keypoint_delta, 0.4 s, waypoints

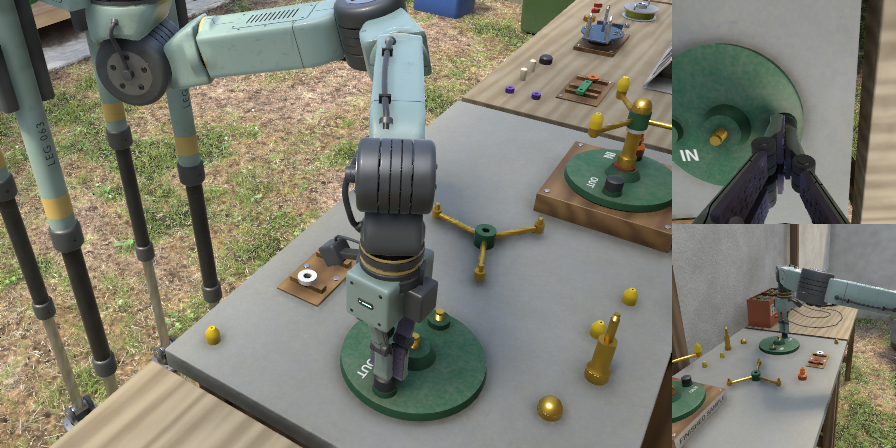R 54 554 503, 1 100 0, -62 0 -78, 0. Base. Camera 612, 0 58 81, 100 0 0

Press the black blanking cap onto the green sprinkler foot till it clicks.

R501501500498500500498500500 B500500500
